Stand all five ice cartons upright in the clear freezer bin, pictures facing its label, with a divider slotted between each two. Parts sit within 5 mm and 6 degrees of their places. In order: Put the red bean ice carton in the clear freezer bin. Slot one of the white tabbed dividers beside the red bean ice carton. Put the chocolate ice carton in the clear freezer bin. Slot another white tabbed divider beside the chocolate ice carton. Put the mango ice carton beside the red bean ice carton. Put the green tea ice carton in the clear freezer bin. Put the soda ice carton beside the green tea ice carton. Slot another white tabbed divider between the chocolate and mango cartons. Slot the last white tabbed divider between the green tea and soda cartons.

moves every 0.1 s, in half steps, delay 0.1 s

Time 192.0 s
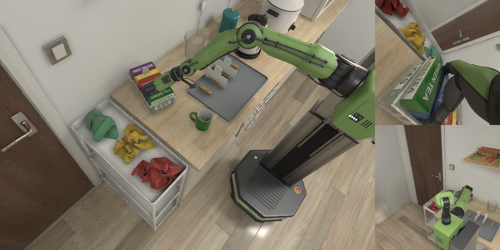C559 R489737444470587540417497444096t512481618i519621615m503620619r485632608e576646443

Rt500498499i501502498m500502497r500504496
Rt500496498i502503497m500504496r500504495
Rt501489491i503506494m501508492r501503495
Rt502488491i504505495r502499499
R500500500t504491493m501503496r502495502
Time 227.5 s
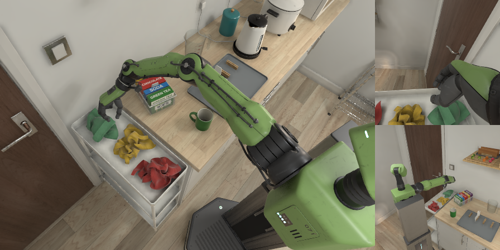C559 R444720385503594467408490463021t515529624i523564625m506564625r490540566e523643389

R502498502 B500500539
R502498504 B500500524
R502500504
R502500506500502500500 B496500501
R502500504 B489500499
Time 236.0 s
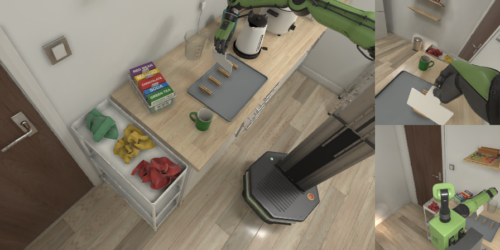C559 R568701482516598486436500423000t517545621i521559624m504556623r490540566e626625473

R502462498e502456502
R502476500e502468502
R502490500
hold
hold
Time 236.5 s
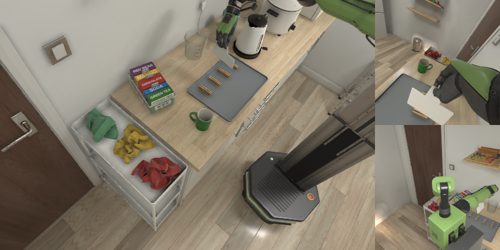C559 R568694482516598487436500423000t517545621i521559624m504556623r490540566e627616473

hold
hold
hold
B503500500
B509500501
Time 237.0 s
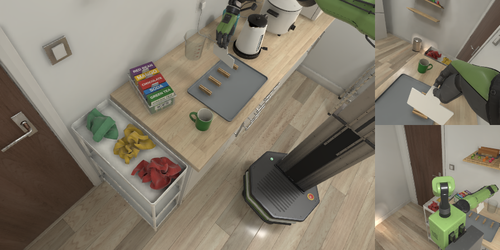C559 R568694482516598486436500423000t517545621i521559624m504556623r490540566e627617473

B516500501
B521500501
B527500502
B533500502
B539500503
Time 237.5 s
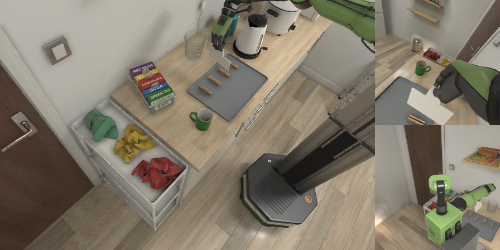C559 R561694476516598486436500423000t517545621i521559624m504556623r490540566e620617467

B544500503
B549500503
B553500503
B557500504
B561500504
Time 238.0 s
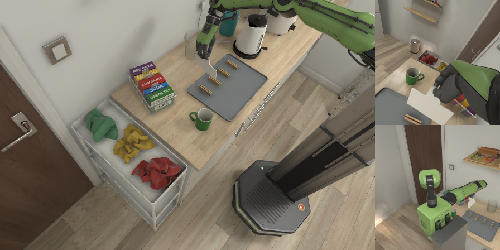C559 R542694460516598487437500423000t517545621i521559624m504556623r490540566e601617451

B565500504
B568500505
B571501505
B573501505
B574500503
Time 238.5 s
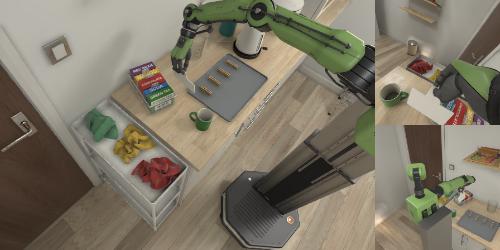C559 R515694434516598487438500422000t517545621i521559624m504556623r490540566e573617427

B575500502
B577500504
B578501506
B576501505
B575501504
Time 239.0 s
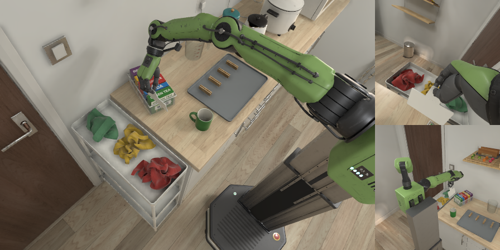C559 R484694405516598487439500421000t517545621i521559624m504556623r490540566e543617398

B575500503
B572500503
B571500504
B568500505
B565500504
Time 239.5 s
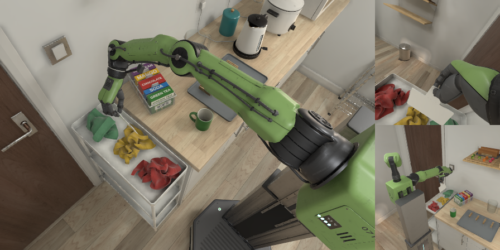C559 R454694377516598487440500420000t517545621i521559624m504556623r490540566e513617371

B560500504
B556500504
B552500504
B548500503
B544500503
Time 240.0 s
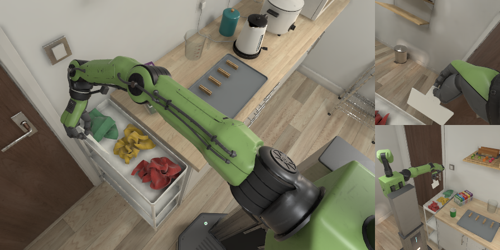C559 R430694353517598488441500419000t517545621i521559624m504556623r490540566e489617348

B538500503
B532500502
B526500502
B520500501
B514500501
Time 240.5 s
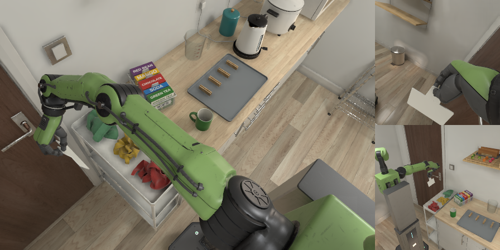C559 R416694338517598488442500418000t517545621i521559624m504556623r490540566e475617333

B509500500
B503500498
B500500492
B499500482
B500500470
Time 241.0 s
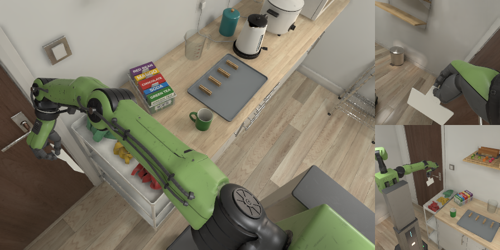C559 R413694336517598488442500419000t517545621i521559624m504556623r490540566e473617331

R502500502 B500500460
R502500502 B500500451
B500500443
B500500436
R504498502 B500500429
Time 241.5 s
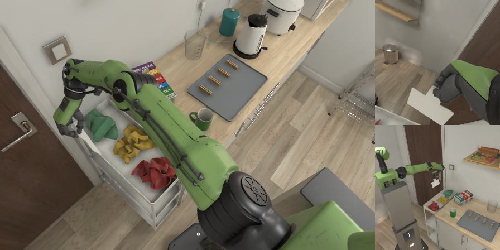C559 R428694359515598485430500428000t517545621i521559624m504556623r490540566e486617345

R502498502500502500500 B500500424
B500500420
B500500418
B500500417
B500500417
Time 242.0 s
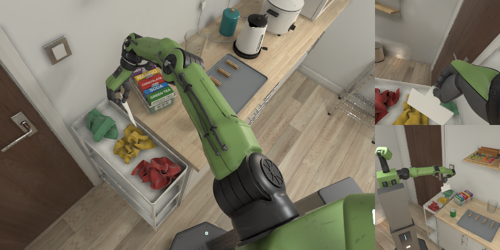C559 R463694395510598482413500451000t517545621i521559624m504556623r490540566e515617366

B500500419
B500500423
B500500428
B500500433
B500500440
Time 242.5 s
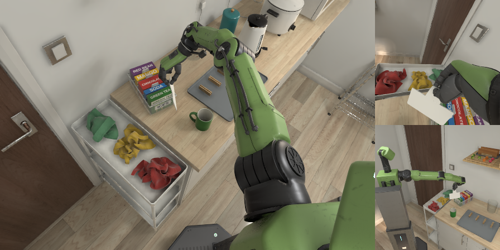C559 R509694421504598479403500478000t517545621i521559624m504556623r490540566e550617378

B500500449
B500500458
R497498497 B500500467
B500500478
R496500498501498499500 B500500489
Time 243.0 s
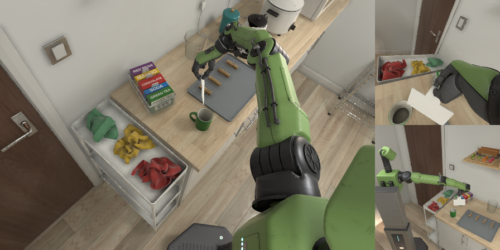C559 R540693429500598479400499495000t517545621i521559624m504556623r490540566e573617380

R494500497
hold
hold
hold
hold
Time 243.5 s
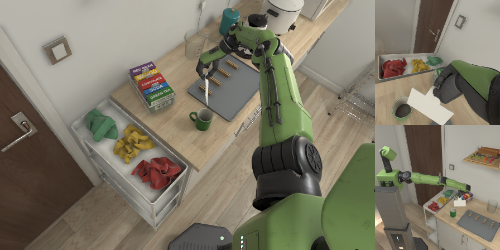C559 R542694430501598479400500496000t517545621i521559624m504556623r490540566e575616380

R480498503500506500500
R455494505500512503500
R421490511500520506500
R399488515500528508500
R388486518501534510500
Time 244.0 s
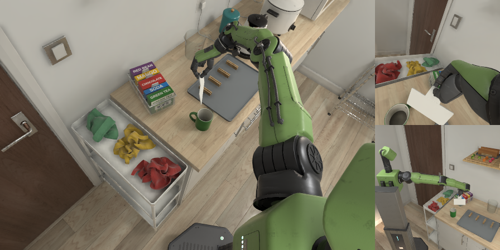C559 R534693431497598479400498504000t517545621i521559624m504556623r490540566e573615380

R388486518503538511500
R388486518503542511500
R392488516504548513500
R407496516506552514500
R422502515508554514500
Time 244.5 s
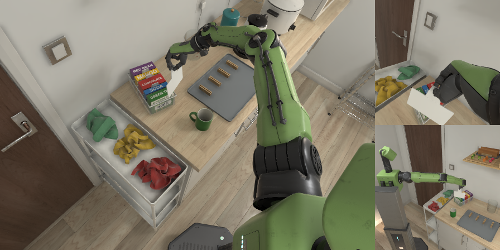C559 R504689436482597484408489538000t517545621i521559624m504556623r490540566e567611381

R443510511510552513500
R463514505508550511500
R483514503507540510500
R494510500506526506500
hold
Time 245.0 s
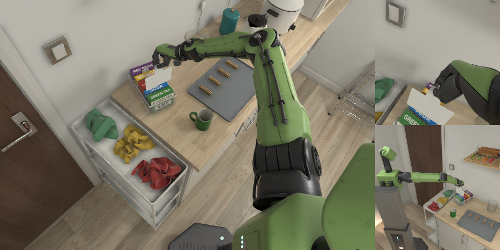C559 R490692439468595502435477572000t517545621i521559624m504556623r490540566e567611381

hold
hold
R500504500
R500516500e500518500
R500530500500502500500e500532500
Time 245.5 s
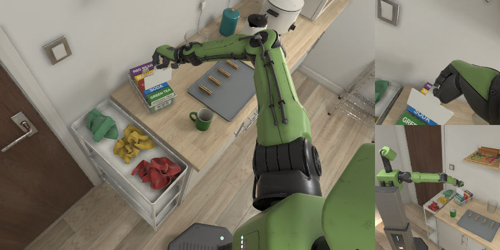C559 R490693439468595505439475575000t517545621i521559624m504556623r490540566e568611381

R500536500e500536500
R500528500500500500500e500528500
hold
hold
hold
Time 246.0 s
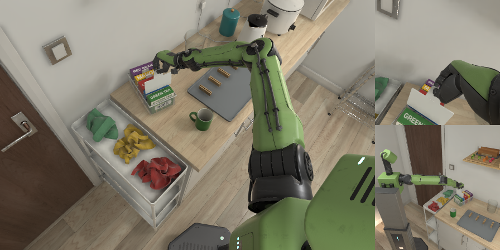C559 R490699439468595505439475575000t517545621i521559624m504556623r490540566e568618381

hold
hold
R500502500501500501500
R500502500503500503500
hold
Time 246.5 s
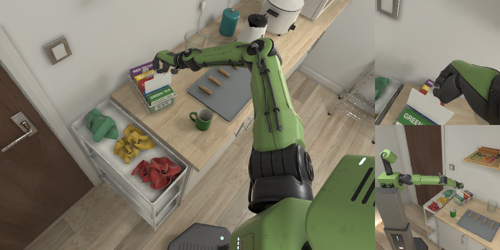C559 R490699439467594505439475575000t517545621i521559624m504556623r490540566e568618381

hold
hold
hold
hold
R499504499
